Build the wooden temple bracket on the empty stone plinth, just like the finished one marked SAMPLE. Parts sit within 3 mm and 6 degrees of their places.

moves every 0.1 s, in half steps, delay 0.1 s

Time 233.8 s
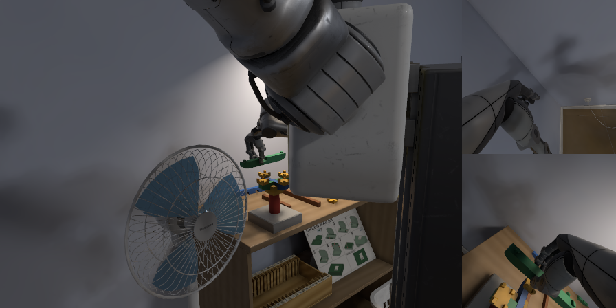C515 R523591577516598514441498581012t516535634i526564635m507564635r489547560e611563526 L395497394500600500594500465104t509510633i525388635m506387635r489387631e463448306

R534520468t500520493e533502470
R519522480t500520493e519502480
R507514490t500520493
R504504497t500520493
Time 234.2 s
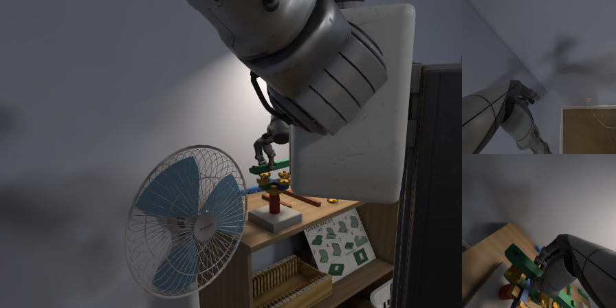C515 R529595571516598514441498581012t516535634i526564635m507564635r489547560e619564519 L395497394500600500594500465104t509510633i525388635m506387635r489387631e463448306

Rt500520493
Rt500520493
Rt500520493
Rt500520493
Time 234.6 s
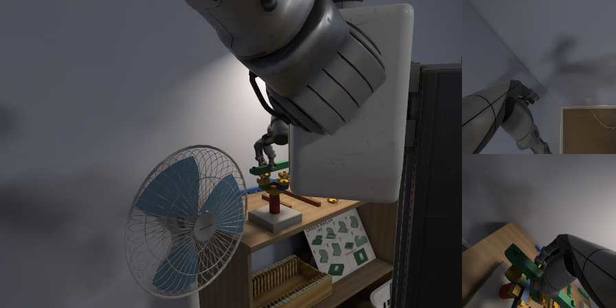C515 R529596571516598514441498581012t516535634i526564635m507564635r489547560e619564518 L395497394500600500594500465104t509510633i525388635m506387635r489387631e463448306

Rt500520493
Rt500520493
R501500498t500520493
R503504499502502496500t500520493
R504510500501504494500t500520493
R504516500t500520493
